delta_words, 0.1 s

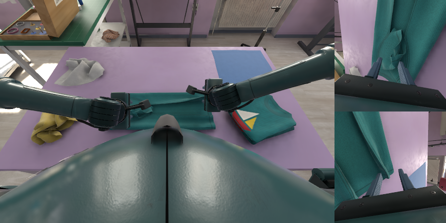R 159 443 369, 0 75 66, 0 -66 75, 45. L -146 440 291, -1 81 58, 0 58 -81, 45. Base. Head 0 57. Camera 1309, 0 84 54, 100 0 0

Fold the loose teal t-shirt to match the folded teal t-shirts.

R up 4 near 20 tipnear 6 L right 1 up 4 near 18 tipnear 6 B500500500
